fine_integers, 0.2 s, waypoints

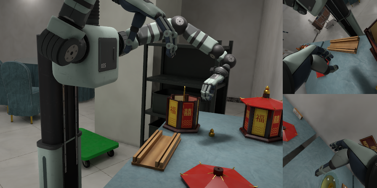R 428 -364 460, 0 0 -100, 100 0 0, 81, tips 13 -10 103, 18 89 104, 3 90 105, -11 90 102. L 483 315 220, -5 -6 -100, 52 85 -8, 25, tips 13 -20 104, 18 -58 105, 3 -58 105, -10 -59 102. Base. Camera 609 -867 487, -35 91 -22, 93 37 4
42773,-36435,45977,-22209,-22204,32,8060,1253,-1035,10329,1775,8898,10428,331,8962,10528,-1055,8989,10218,48324,31546,21965,-8496,-29885,1190,2541,1271,-2036,10427,1758,-5831,10507,331,-5842,10502,-1037,-5919,10197,0,0,0

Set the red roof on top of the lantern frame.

42775,-36489,45963,-22205,-22200,34,8060,1251,-1032,10330,1776,8896,10428,329,8961,10529,-1056,8988,10219,49636,26257,20778,-5473,-30673,1061,4506,1271,-936,10427,1758,-6931,10507,331,-6942,10502,-1037,-7019,10197,-5,0,-1
